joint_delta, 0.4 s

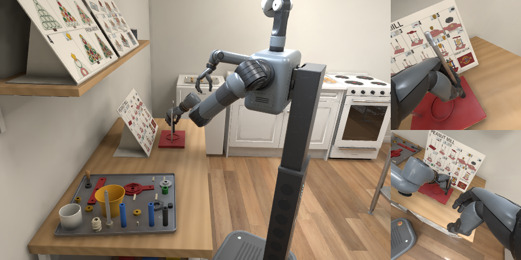R joints 24 72 -20 116 88 -73 13, 514 -255 272, -32 13 -94, 83 51 -21, 40, tips 17 18 124, 26 75 125, 6 75 124, -15 75 121. L joints 44 10 -67 70 1 -70 111, 632 -74 92, 20 -25 -95, -88 -48 -5, 11, tips 17 -32 123, 25 -61 125, 6 -59 124, -13 -54 121. Torso joints 838. Base. Camera -257 1271 739, 44 -81 -40, -87 -49 3

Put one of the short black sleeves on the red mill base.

R500500500500500500500499t500500500i500500500m500500500r500500500 L500500500500500500500508t500505500i500495500m500496500r500495500 B500500500
